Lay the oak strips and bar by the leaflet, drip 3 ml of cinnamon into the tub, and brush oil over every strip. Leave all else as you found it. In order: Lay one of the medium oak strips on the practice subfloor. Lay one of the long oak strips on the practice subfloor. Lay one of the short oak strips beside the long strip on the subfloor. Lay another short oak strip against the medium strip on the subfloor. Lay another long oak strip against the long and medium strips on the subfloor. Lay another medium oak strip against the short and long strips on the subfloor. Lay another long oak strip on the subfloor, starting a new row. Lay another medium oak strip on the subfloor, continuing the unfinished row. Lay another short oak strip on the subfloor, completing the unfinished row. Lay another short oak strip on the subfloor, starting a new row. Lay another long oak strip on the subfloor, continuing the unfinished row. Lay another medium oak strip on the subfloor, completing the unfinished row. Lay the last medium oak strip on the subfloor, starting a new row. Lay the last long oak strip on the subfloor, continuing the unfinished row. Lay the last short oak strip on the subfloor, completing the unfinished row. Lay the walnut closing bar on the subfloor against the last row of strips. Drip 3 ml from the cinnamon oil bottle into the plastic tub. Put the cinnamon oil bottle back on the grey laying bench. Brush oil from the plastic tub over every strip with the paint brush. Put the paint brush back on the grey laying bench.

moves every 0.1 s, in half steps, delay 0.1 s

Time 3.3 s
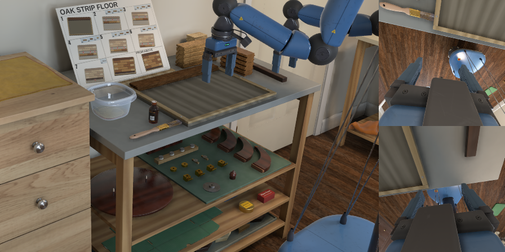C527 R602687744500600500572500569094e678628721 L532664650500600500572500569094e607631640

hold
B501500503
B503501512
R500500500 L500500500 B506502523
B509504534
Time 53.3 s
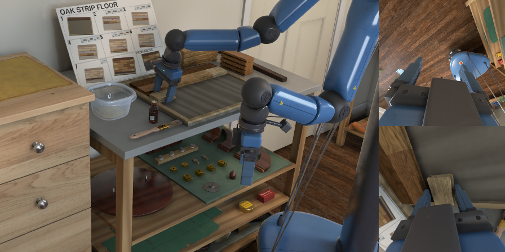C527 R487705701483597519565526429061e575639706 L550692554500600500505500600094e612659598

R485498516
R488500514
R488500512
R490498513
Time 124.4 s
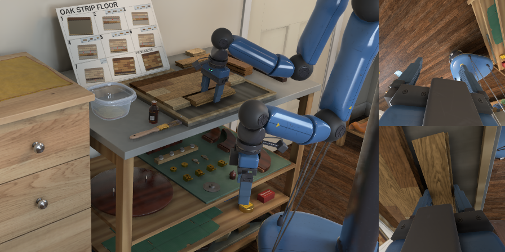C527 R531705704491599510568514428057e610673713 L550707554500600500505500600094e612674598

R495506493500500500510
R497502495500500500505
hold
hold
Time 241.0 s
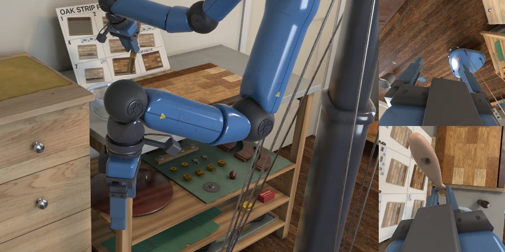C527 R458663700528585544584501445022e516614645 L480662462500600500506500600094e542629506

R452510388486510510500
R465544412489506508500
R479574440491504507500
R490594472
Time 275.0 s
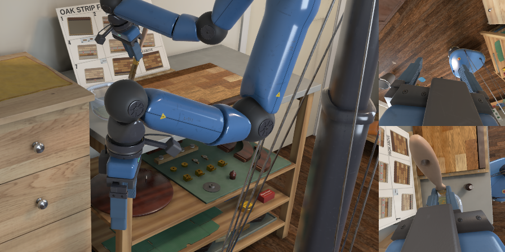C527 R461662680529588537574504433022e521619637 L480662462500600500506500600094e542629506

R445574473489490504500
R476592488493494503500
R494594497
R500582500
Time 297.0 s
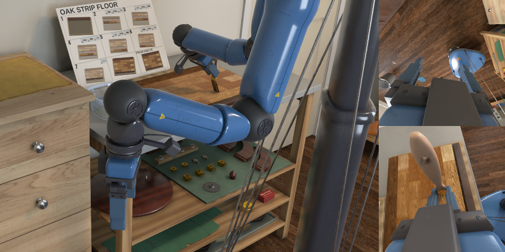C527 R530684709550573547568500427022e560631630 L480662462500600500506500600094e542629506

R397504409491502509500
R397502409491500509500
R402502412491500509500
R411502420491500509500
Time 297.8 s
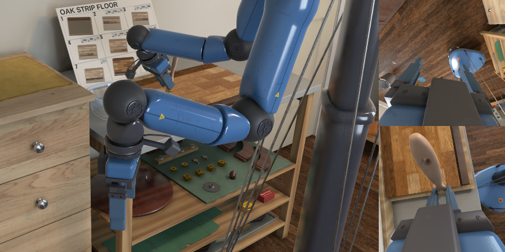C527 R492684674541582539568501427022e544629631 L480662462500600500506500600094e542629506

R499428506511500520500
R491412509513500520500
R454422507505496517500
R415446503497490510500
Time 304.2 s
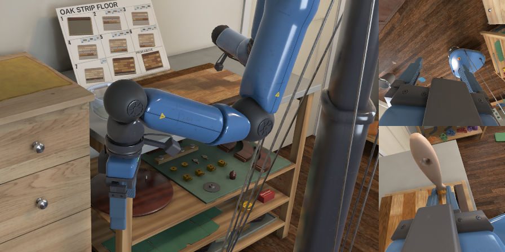C527 R567684735556565551567500426022e563631631 L480662462500600500506500600094e542629506

R400502410491500509500
R400504410491500509500
R398504410490500511500
R398504410490500511500
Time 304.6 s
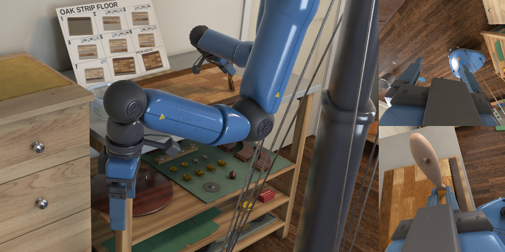C527 R545684714552570548568500426022e565631625 L480662462500600500506500600094e542629506

R399504408491502509500
R398502410491502509500
R397502409490500511500
R398502410490500511500
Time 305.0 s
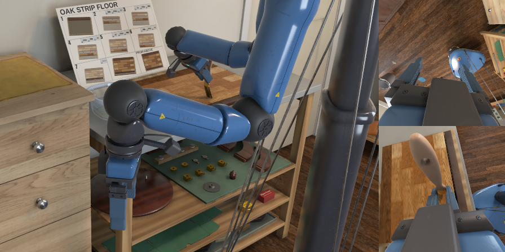C527 R523684694548576544568501426022e563631627 L480662462500600500506500600094e542629506

R404502413491500509500
R411502420491500509500
R427504434491502507500
R446500453493502507500
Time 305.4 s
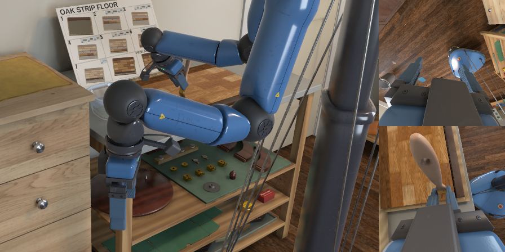C527 R502684675543581541568501427022e554630629 L480662462500600500506500600094e542629506

R469478477500500512500
R490452498507500517500
R497424508513500522500
R486408510514498526500
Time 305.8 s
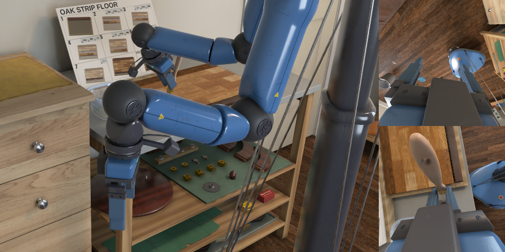C527 R495679669536584541567507426022e552630628 L480662462500600500506500600094e542629506

R450422513507494521500
R409450512497490510500
R383478510488488498500
R373498509483484491500
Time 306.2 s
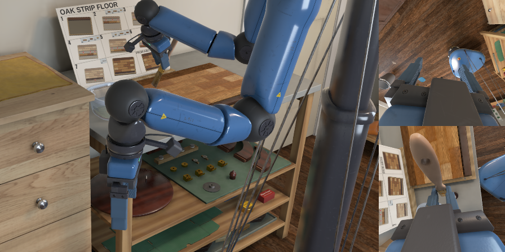C527 R484663671521587545568520430022e548629629 L481662462500600500506500600094e542629506

R373504509479484491500
R381508508479486491500
R408534506485488494500
R437568504488490498500
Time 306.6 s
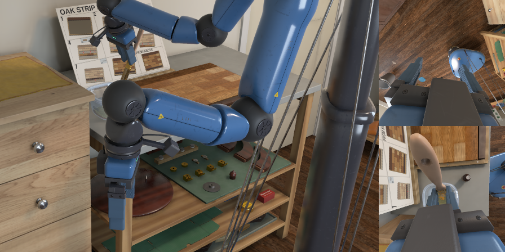C527 R456664673524590535577504436022e520619635 L480662462500600500506500600094e542629506

R467592501
R490596500
R500586500
R502566498
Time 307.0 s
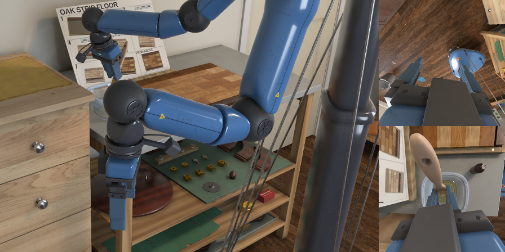C527 R448681673525592531579500439022e510611638 L480662462500600500506500600094e542629506

R502536498
hold
hold
hold
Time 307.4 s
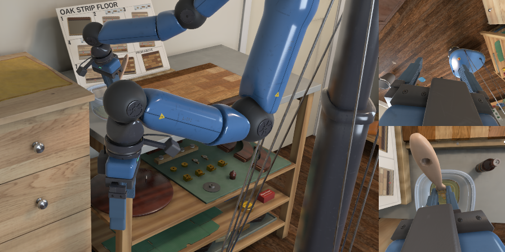C527 R448690673524592531579500439022e508609638 L480662462500600500506500600094e542629506

hold
R500468500
R500432500
R502408500
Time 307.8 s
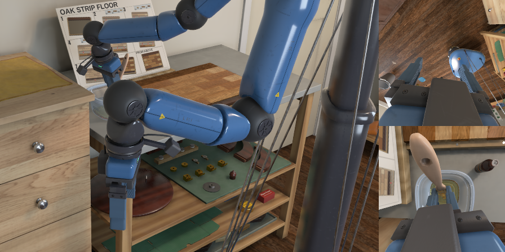C527 R448687673523592531579501439022e509611638 L480662462500600500506500600094e542629506

R508398499
R535412495506504501500
R570436490512508504500
R599462485515512506500
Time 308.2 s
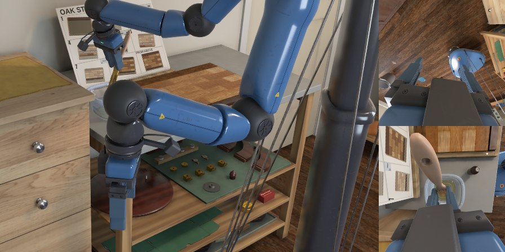C527 R451667673522592533579503438022e516616636 L480662462500600500506500600094e542629506

R620484482519516509500
R630496481521516511500
R632498482521516511500
R624516481516514502500
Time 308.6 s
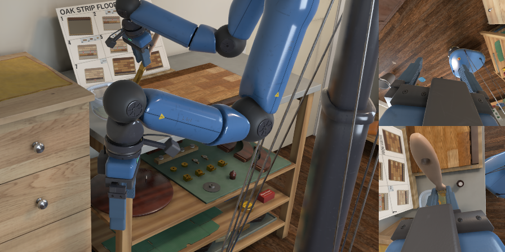C527 R475662669519589542571517432022e541628630 L480662462500600500506500600094e542629506

R612540481509512493500
R575568483497508479500
R532592489486504470500
R507584493484502471500
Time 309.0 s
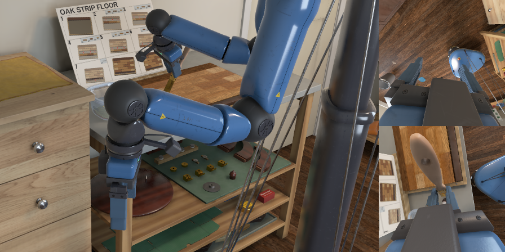C527 R499671665526585546566519428022e561631626 L481662462500600500506500600094e542629506

R501560496487500478500
R518532513494500487500
R543508537501500494500
R563496554503500496500
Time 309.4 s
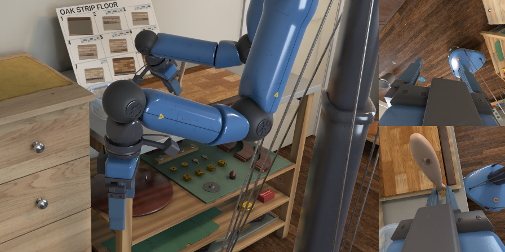C527 R501685666542582538567500426022e555631628 L480662462500600500506500600094e542629506

R575496562505500495500
R584498575507500493500
R592500585509500491500
R598500590509500491500
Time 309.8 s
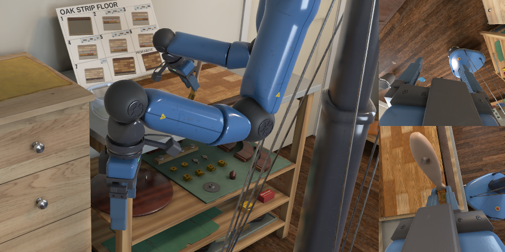C527 R517684680545580540567500426022e564631626 L480662462500600500506500600094e542629506

R600500590509498491500
R602500590509498491500
R602498590509500491500
R602498590509500491500
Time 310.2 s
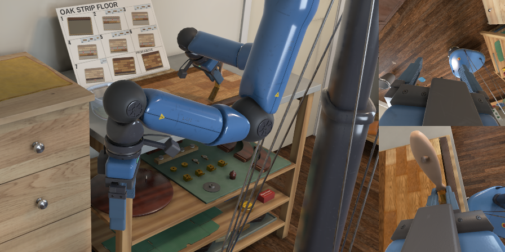C527 R538684700549575545567500426022e570631622 L480662462500600500506500600094e542629506

R601500592509498491500
R599500592507498491500
R599498592507500491500
R600498590509500491500
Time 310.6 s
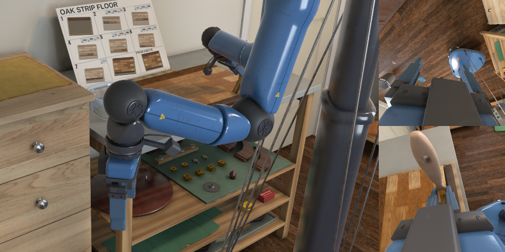C527 R561684720553569549567500426022e567631622 L480662462500600500506500600094e542629506

R596500587509500491500
R580500573507500491500
R558500555
R534500531503498496500
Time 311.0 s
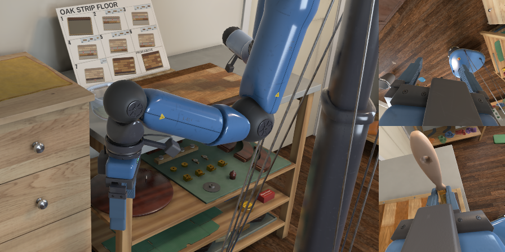C527 R581684738558563552567500426022e564631631 L480662462500600500506500600094e542629506

hold
R500498502502500500500
hold
hold
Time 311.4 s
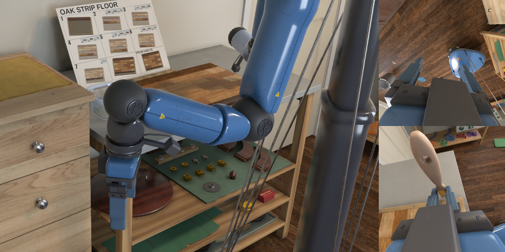C527 R586684743558561553568500426022e564631634 L480662462500600500506500600094e542629506

hold
hold
hold
R477500478498500502500
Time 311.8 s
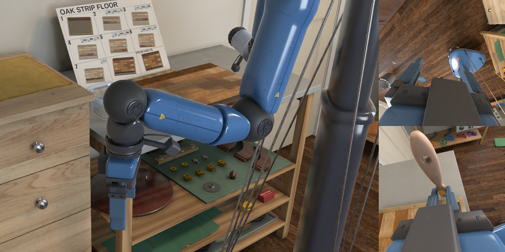C527 R586684743558561553567500426022e564631634 L480662462500600500506500600094e542629506

R450500456495500503500
R432498439495500505500
R420498427495500507500
R408500415493500507500
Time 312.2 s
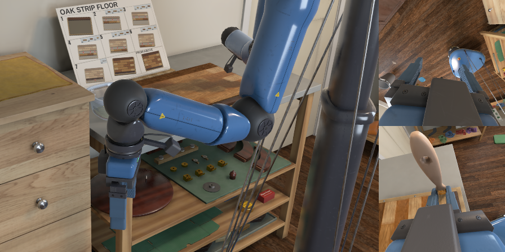C527 R576684734557564552567500426022e564631628 L480662462500600500506500600094e542629506

R402502410493500509500
R400504410493500509500
R400504410491500509500
R398504410491500509500
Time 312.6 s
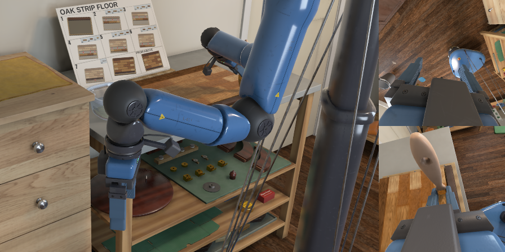C527 R555684715553569550568501426022e569631621 L480662462500600500506500600094e542629506

R398502410490502511500
R398502410490502511500
R397502409488500510500
R397504409489500508500
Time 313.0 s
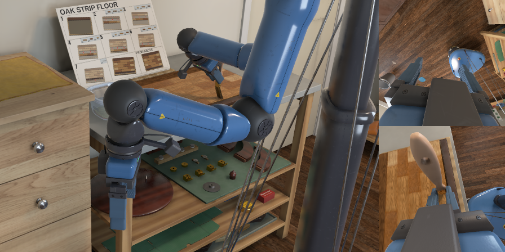C527 R533684695549574546567501426022e570631623 L480662462500600500506500600094e542629506

R398504410491500509500
R404504413491500509500
R411502420491500509500
R427502434493502509500
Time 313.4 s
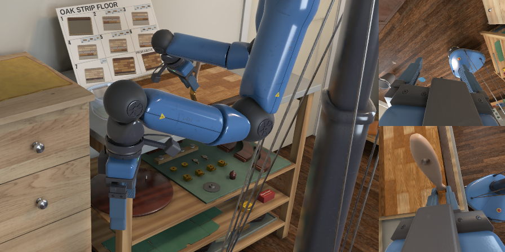C527 R511684675544579541568500427022e561631627 L480662462500600500506500600094e542629506

R445502451493502507500
R469502475
hold
R500500500
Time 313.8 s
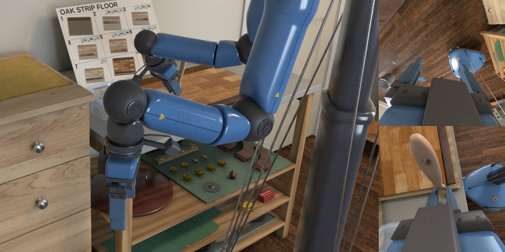C527 R499684664541583538567500426022e554630628 L480662462500600500506500600094e542629506

hold
hold
hold
hold
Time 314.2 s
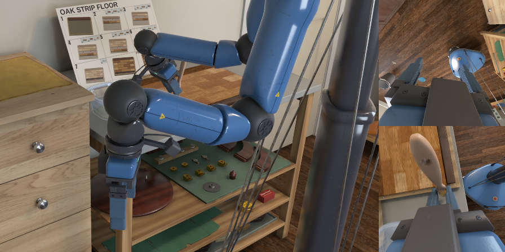C527 R499684664541583538567500426022e554630628 L480662462500600500506500600094e542629506

hold
R498480500499492504500
R496462497499484506500
R495470493492472497500
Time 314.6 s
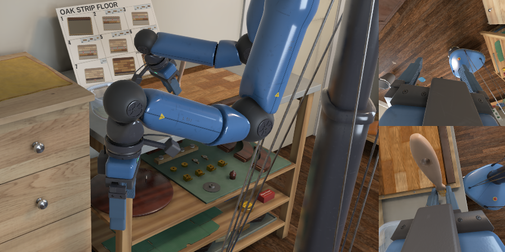C527 R499683664539584538569501428022e555631627 L480662462500600500506500600094e542629506

R493488491486460486500
R492500489481454481500
R492504489479452479500
R494506489479452479500
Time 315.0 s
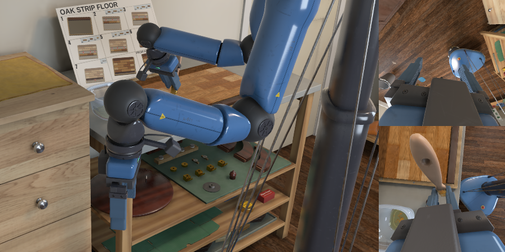C527 R498679662535585540586489450022e556631627 L480662462500600500506500600094e542629506

R494508489479452477500
R494508489479452477500
R494508489479452477500
R494510489480452475500
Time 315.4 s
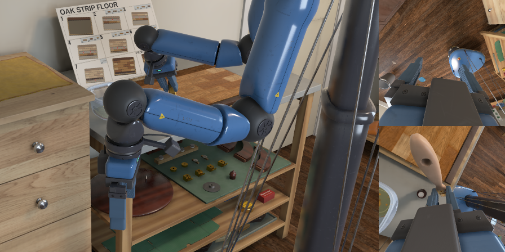C527 R496681659535585540594467488022e555631627 L480662462500600500506500600094e542629506

R494510489480452475500
R494510489480452473500
R494512489478452472500
R496514489478452472500
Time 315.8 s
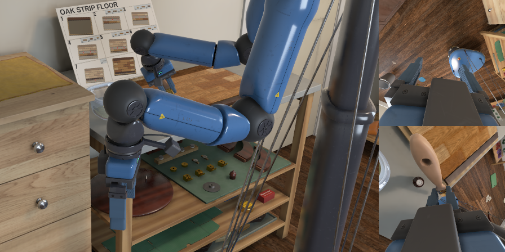C527 R495683657537584540582450528022e552630627 L480662462500600500506500600094e542629506

R496514487478452470500
R496516487477450468500
R496518489475450468500
R496520489473452466500
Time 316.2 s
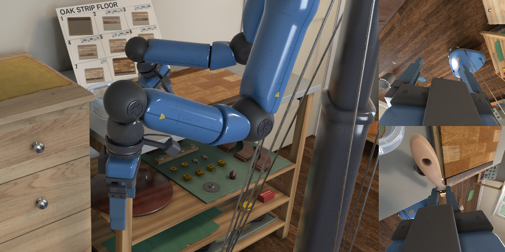C527 R494686654541582540551442564022e549630626 L480662462500600500506500600094e542629506

R496522489474452462500
R494522489472452461500
R496524487471454463500
R496524487471454467500
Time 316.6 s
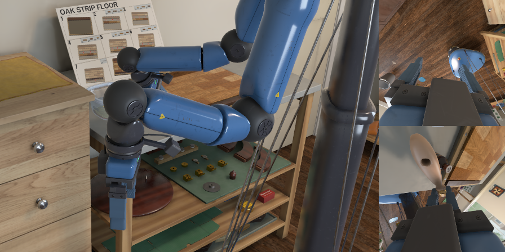C527 R492691652549577541507450586022e541628626 L480662462500600500506500600094e542629506

R496524489470454469500
R493524491472452473500
R493524491471452475500
R494524489473454476500
